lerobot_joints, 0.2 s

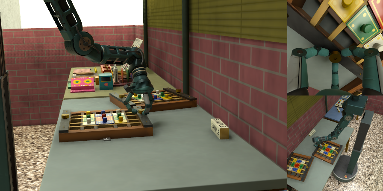R joints -25 18 64 -38 -94 -73, 447 100 47, 0 0 -100, -18 98 0, 36, tips 0 -26 136, 23 13 136, -23 13 136. Torso joints 828. Base. Camera 117 -1516 438, 20 96 -19, 98 -21 -3
{"j1.pos": -25.4, "j2.pos": 17.9, "j3.pos": 64.3, "j4.pos": -38.2, "j5.pos": -93.6, "j6.pos": -73.4, "grip.pos": 24, "thumb_x.pos": 0.0, "thumb_y.pos": -26.3, "thumb_z.pos": 136.4, "index_x.pos": 22.9, "index_y.pos": 13.2, "index_z.pos": 136.4, "middle_x.pos": -22.6, "middle_y.pos": 13.1, "middle_z.pos": 136.2, "t1.pos": 827.7, "forward.pos": 0.0, "left.pos": 0.0, "turn_left.pos": 0.0}

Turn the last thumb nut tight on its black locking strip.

{"j1.pos": -25.5, "j2.pos": 11.1, "j3.pos": 74.2, "j4.pos": -39.6, "j5.pos": -78.9, "j6.pos": -95.9, "grip.pos": 16, "thumb_x.pos": 0.0, "thumb_y.pos": -18.3, "thumb_z.pos": 136.4, "index_x.pos": 15.9, "index_y.pos": 9.2, "index_z.pos": 136.4, "middle_x.pos": -15.6, "middle_y.pos": 9.1, "middle_z.pos": 136.2, "t1.pos": 827.7, "forward.pos": 0.0, "left.pos": 0.0, "turn_left.pos": 0.0}
